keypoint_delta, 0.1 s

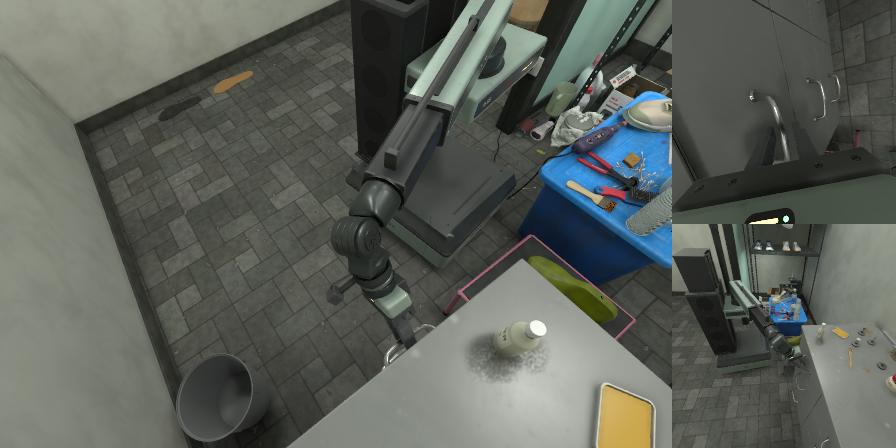R 71 681 130, 33 82 -47, -46 57 68, 30. Camera 1351, -8 86 51, 100 10 0

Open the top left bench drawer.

R500500500486517520513483480
